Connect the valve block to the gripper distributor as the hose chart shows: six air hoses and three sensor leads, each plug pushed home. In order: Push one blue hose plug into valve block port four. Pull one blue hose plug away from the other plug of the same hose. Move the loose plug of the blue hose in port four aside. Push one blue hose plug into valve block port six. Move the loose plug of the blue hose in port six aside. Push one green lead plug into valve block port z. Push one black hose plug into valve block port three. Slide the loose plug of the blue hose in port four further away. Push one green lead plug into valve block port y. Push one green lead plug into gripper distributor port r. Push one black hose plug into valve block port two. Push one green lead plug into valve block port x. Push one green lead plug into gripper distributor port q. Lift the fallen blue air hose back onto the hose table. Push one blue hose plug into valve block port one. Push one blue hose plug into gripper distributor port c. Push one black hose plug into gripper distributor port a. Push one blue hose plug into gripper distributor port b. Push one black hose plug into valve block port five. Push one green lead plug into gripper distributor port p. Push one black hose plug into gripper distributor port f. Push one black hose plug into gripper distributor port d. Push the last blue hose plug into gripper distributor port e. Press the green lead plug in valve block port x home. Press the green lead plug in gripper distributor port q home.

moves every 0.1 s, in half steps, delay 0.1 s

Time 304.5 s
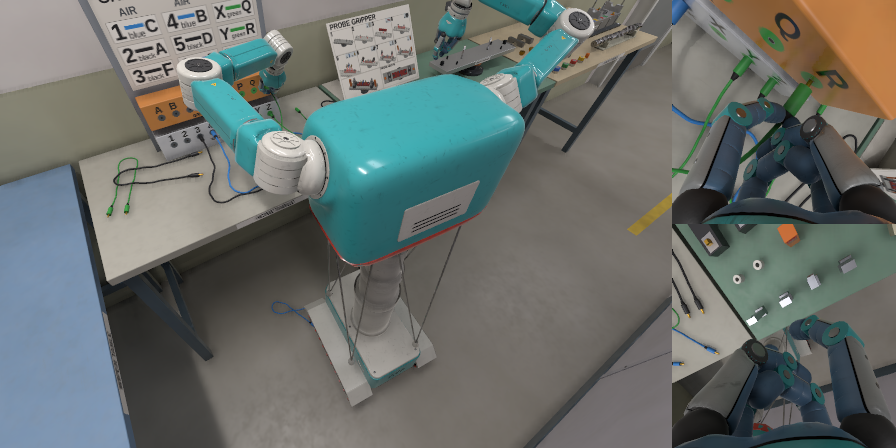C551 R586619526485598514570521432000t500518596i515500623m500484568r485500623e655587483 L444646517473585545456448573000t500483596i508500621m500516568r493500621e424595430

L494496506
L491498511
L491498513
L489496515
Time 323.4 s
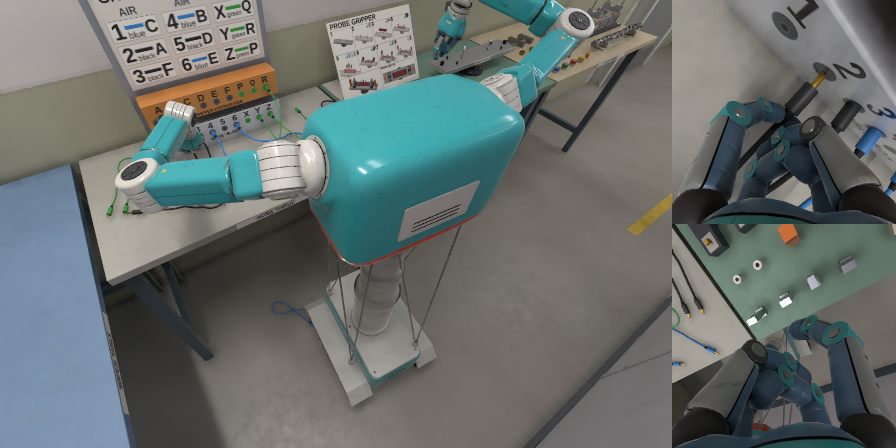C551 R586619526485598514570521432000t500518596i515500623m500484567r485500623e655587483 L379674472474587543454450573000t500482596i508500621m500516568r492500621e398625378

L498492504
L500490504
L498490504
L498490504
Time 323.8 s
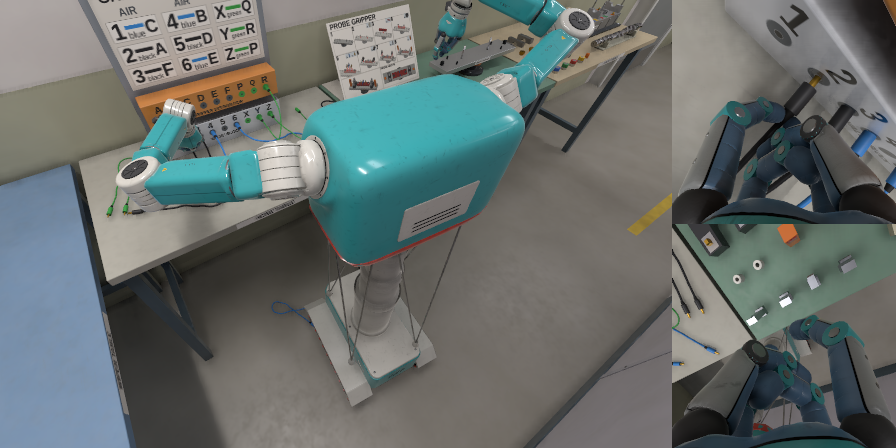C551 R586619526485598514570521432000t500518595i515500623m500484568r485500623e655587483 L378673473474587542454450573000t500482596i508500620m500516568r492500621e398624379

L498494504
hold
hold
L495496508
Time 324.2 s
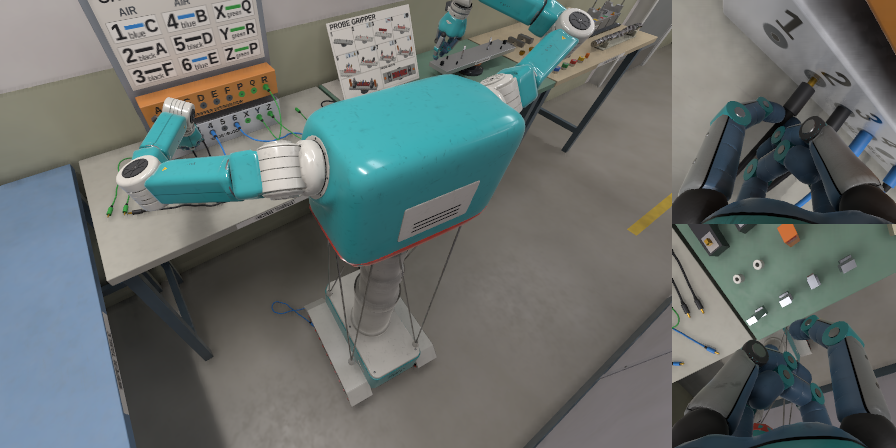C551 R586619526485598514570521432000t500518596i515500623m500484568r485500623e655587483 L378673474474587542454450573000t500483596i508500620m500516568r492500621e398624380

L491496513
L491498515
L489496517
L489496519
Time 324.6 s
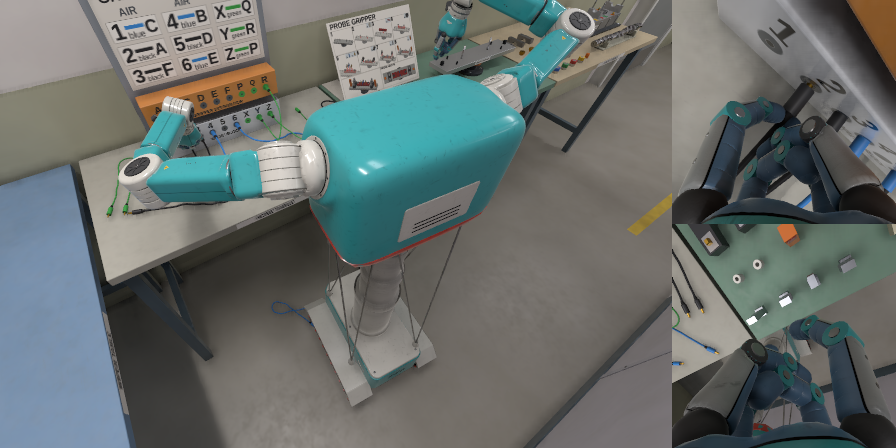C551 R586619525485598514570521432000t500518596i515500623m500484567r485500623e655587483 L377673475474587542454451573000t500482596i508500620m500516568r492500621e399625381

L491496517
hold
hold
L495494508
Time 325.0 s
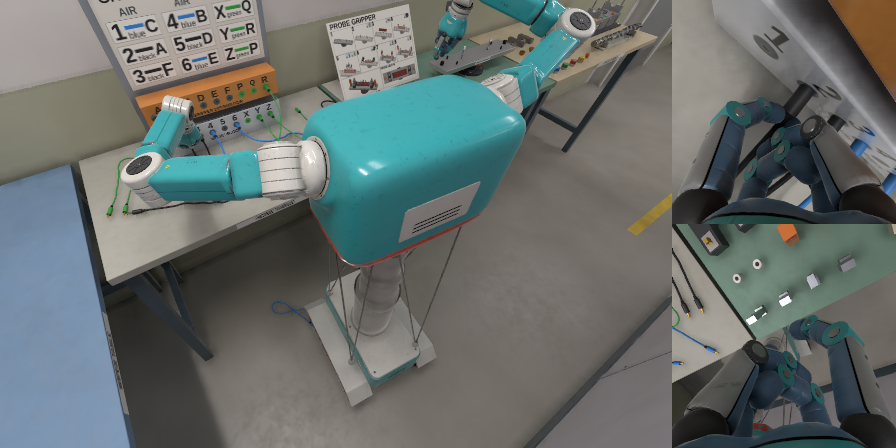C551 R586619525485598514570521432000t500518596i515500623m500484568r485500623e655587483 L377673476474587542453451574000t500483596i508500620m500516568r492500621e399625383

L498494502
L502496498
L502496496
L502496496
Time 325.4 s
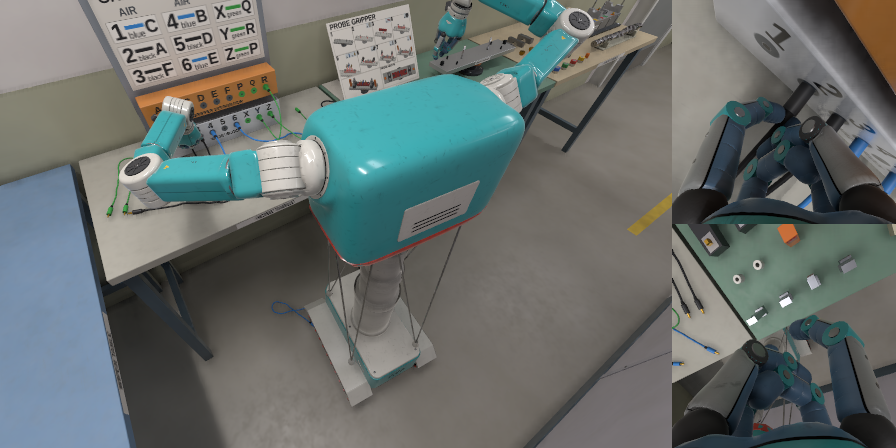C551 R586619526485598514570521432000t500518596i515500623m500484567r485500623e655587483 L377673476474587543454450573000t500483596i508500620m500516568r492500621e399625382

L502496496
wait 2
Li507500500r493500500
hold
Li507500500r493500500
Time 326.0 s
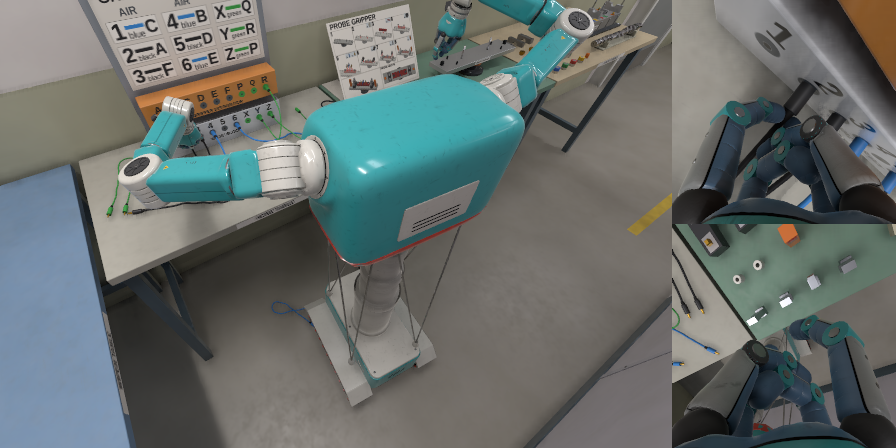C551 R586619526485598514570521432000t500518596i515500623m500484568r485500623e655587483 L377673476474586543454450573000t500482596i510500620m500516568r490500621e399625381

Li507500501r492500500
Li503500502r497500501
Li500500503r500500502
Lr502500502
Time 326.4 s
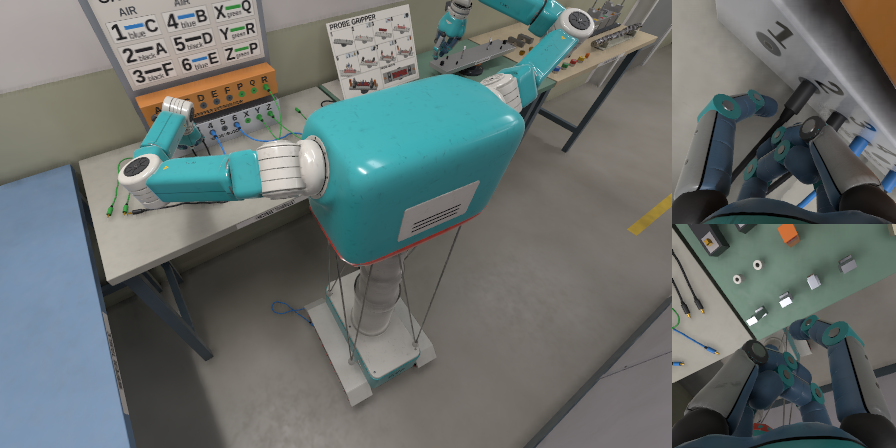C551 R586619526485598514570521432000t500518596i515500623m500484567r485500623e655587483 L377673475474587543454450573000t500483596i517500621m500516568r483500621e399625381

Li498500501
hold
hold
L504486494
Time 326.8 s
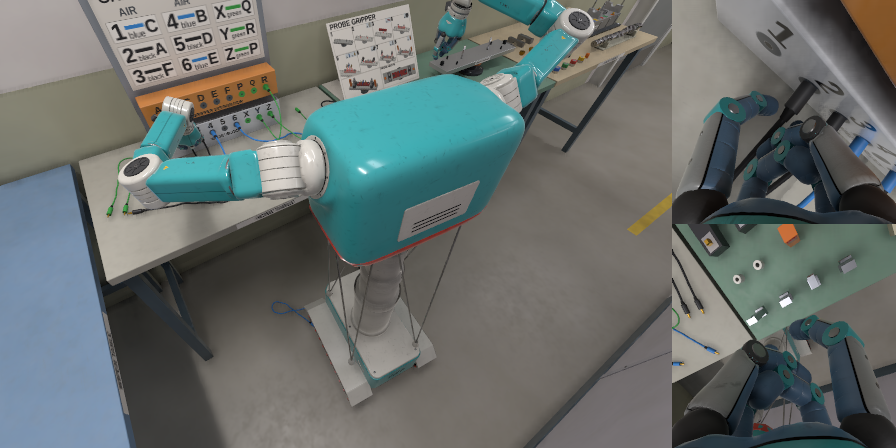C551 R586619526485598514570521432000t500518595i515500623m500484568r485500623e655587483 L377673475474587543454450573000t500482596i515500623m500516568r485500623e399625381

L505474486500498500500
L502464472500484500500
L495462462500468500500
L483474459500456500500
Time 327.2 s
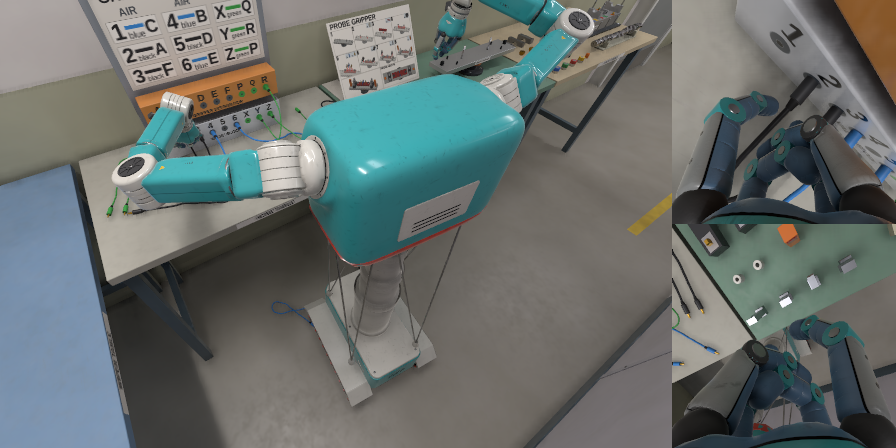C551 R586619526485598514570521432000t500518596i515500623m500484567r485500623e655587483 L377666470468586539445450567000t500482596i515500623m500516568r485500623e397621377

L475490460498446500500
L471498460498442500500
L469498462500442500500
L469498462500440500500
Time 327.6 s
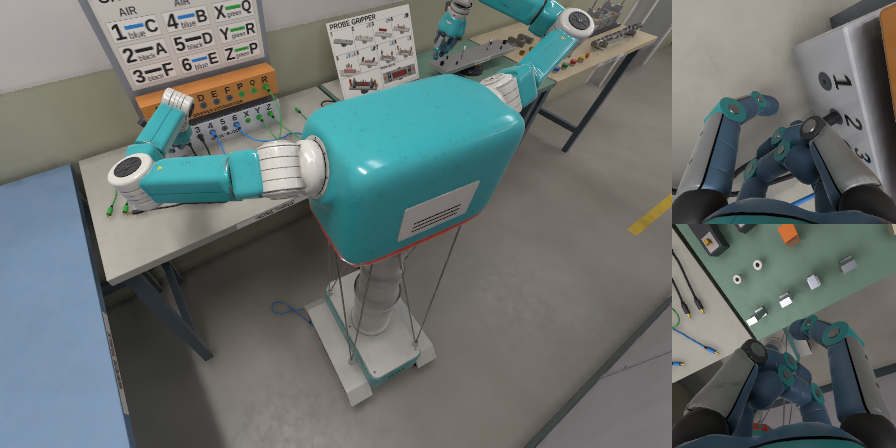C551 R586619526485598514570521432000t500518596i515500623m500484567r485500623e655587483 L372665462457587525425450543000t500483596i515500623m500516568r485500623e397621377

L467498464500440500500
L467500464498442500500
L467500464498442500500
L467498462500442500500
